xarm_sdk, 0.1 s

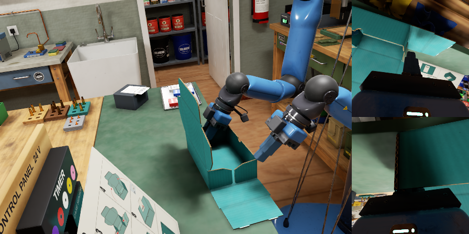R 561 -119 926, 56 -9 -83, 9 99 -4, 14. L 505 140 999, 63 -17 -76, 10 98 -14, 0. Base. Camera 893 715 1493, -25 -85 -46, -94 33 -11
right.set_servo_cartesian([561.2, -118.9, 925.7, -176.9, 34.2, 176.4])
right.set_gripper_position(123)
left.set_servo_cartesian([505.3, 140.4, 999.2, -169.4, 39.4, -179.2])
left.set_gripper_position(0)
base.move(0.0, 0.0, 0.0)

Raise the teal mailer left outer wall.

right.set_servo_cartesian([562.5, -121.8, 919.3, -173.1, 34.7, 178.1])
right.set_gripper_position(43)
left.set_servo_cartesian([491.1, 158.6, 961.3, -156.9, 39.7, -170.7])
